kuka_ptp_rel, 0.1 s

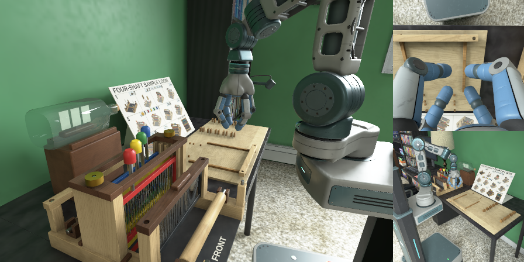R joints -50 87 -7 131 -1 55 -73, 377 -28 171, 1 0 -100, 81 59 1, 36, tips 0 -28 156, 27 0 156, 0 27 156, -27 0 156. Torso joints 509. Base. Camera 328 679 388, 23 -92 -33, -97 -25 2

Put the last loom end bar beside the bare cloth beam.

PTP_REL {A1 1.69, A2 2.40, A3 0.32, A4 1.87, A5 0.00, A6 -2.17, A7 -4.09}
GRIP(29.3)
